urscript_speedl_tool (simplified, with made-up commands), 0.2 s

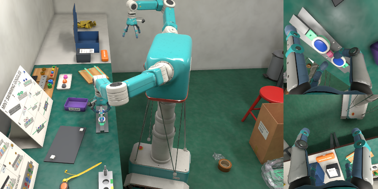R -46 788 2021, 1 100 0, -82 1 -58, 126, tips 0 -73 123, 72 0 123, 0 72 123, -72 0 123. L -197 993 1288, 0 100 0, -99 0 -15, 23, tips 0 18 111, 95 0 110, 0 -18 111, -96 0 108. Base. Camera 1043, 2 55 83, 100 -4 0

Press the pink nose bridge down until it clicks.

right: speedl(in_tool([0.000, 0.000, 0.000, 0.00, 0.00, 0.00]), a=5)
right: rq_move(0)
right: set_thumb([0.000, 0.000, 0.000])
right: set_index([0.000, 0.000, 0.000])
right: set_middle([0.000, 0.000, 0.000])
right: set_ring([0.000, 0.000, 0.000])
left: speedl(in_tool([0.000, 0.000, 0.000, 0.00, 0.00, 0.00]), a=5)
left: rq_move(249)
left: set_thumb([0.000, -0.039, 0.021])
left: set_index([0.000, 0.000, 0.000])
left: set_middle([0.000, 0.023, 0.005])
left: set_ring([0.000, 0.000, 0.000])
set_base([0.000, 0.000, 0.00])
